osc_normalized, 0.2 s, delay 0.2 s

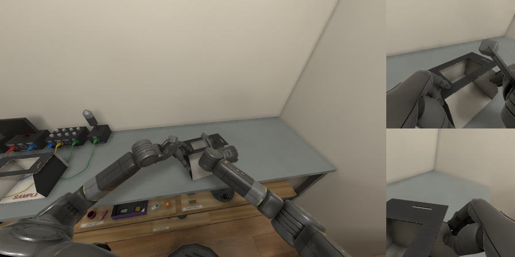R 543 -23 923, 51 5 -86, 50 -83 24, 0, tips 15 41 124, 21 53 125, 3 52 125, -12 47 120, -28 49 109. L 422 142 986, 12 -64 -76, -97 -24 6, 67, tips 15 12 123, 16 -97 126, 6 -43 74, -10 -40 66, -21 -39 59. Base. Camera 74 25 1465, 74 21 -64, 27 -96 0

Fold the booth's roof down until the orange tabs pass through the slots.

[0.000, 0.000, 0.000, 0.000, 0.000, 0.000, 1.00, 0.000, 0.000, 0.000, 0.000, 0.000, 0.000, 0.000, 0.000, 0.000, 0.000, 0.000, 0.000, 0.000, 0.000, 0.000, -0.008, -0.010, -0.046, 0.029, 0.008, 0.012, -0.42, 0.000, 0.000, 0.000, -0.001, -0.012, 0.000, 0.000, 0.000, 0.000, 0.000, 0.000, 0.000, 0.000, 0.000, 0.000, 0.000, 0.000, 0.000]
